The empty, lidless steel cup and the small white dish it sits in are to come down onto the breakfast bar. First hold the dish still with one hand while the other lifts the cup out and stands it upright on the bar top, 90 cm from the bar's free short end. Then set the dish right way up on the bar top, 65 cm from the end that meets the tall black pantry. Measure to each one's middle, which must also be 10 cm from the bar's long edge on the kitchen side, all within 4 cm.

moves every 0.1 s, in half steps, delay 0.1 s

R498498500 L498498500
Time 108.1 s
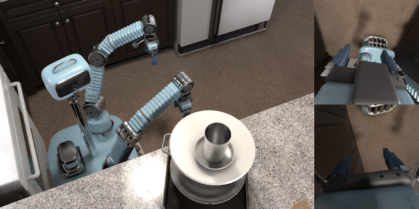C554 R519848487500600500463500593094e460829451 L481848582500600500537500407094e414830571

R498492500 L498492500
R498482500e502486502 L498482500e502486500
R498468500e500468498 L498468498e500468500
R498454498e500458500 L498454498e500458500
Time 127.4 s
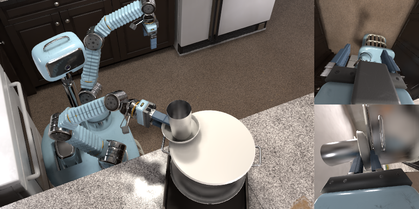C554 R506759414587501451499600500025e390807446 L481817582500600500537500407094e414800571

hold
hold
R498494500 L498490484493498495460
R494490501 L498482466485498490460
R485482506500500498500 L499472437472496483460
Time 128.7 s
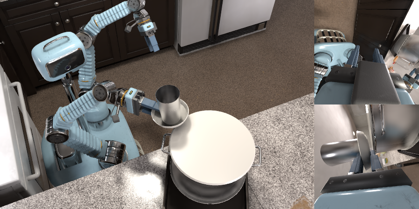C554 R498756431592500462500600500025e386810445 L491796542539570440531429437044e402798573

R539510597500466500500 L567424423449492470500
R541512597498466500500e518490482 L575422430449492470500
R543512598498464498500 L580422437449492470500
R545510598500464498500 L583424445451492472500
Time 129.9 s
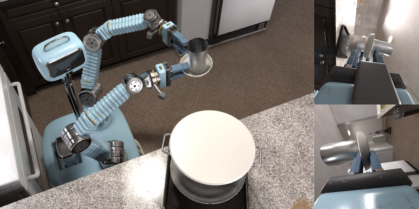C554 R526765489593500537500600500025e414801427 L522766517560500420500400500044e414799569

R517500526502486498500
R505498513
hold
R498496500
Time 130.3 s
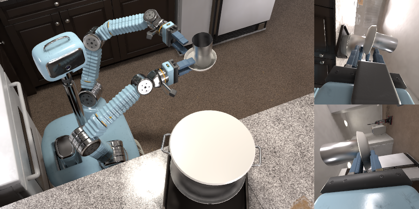C554 R530766494589500545500600501025e419801426 L522766517560500420500400500044e414799569

hold
R498496500500500498500
hold
L496496498
L496494498
L496494500
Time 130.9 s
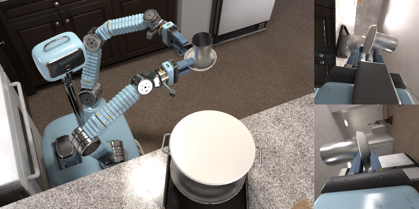C554 R530766494589500545500600501025e418801426 L522766517560500420500400500044e414799569

hold
hold
R498494500500500502500 L505496491
R498494500497500506500 L512494481
R500492498495500509500 L522494470
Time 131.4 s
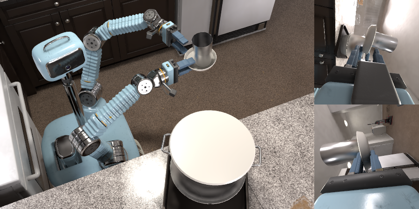C554 R530766494589501545499600500025e420801425 L523766516560500420500400500044e416799568

R500492500495500509500 L526492465500498500500
R498492500495500507500 L529494461
R496494500495500505500 L524496465
R496492502498500504500 L519496472
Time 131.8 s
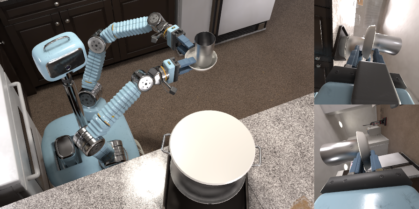C554 R530766494589510545491600496025e424800425 L529765508561500421500400500044e423800564

R498494502 L512496479
L507498489
hold
hold
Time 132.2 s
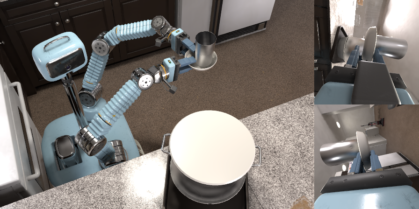C554 R530765494589512545490599495025e424800425 L532765504561500421500400500044e426801562

L496496502498500500497
L496496502500500500496
L496496502500500500497
hold
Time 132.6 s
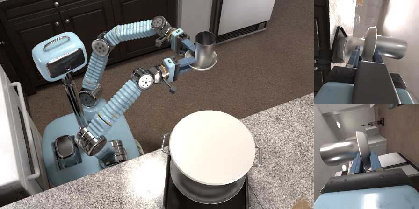C554 R530765494589511545490599495025e424800425 L532765505561500421500400500038e426801563

L498498500500500500497
hold
L498496500500500500497
hold
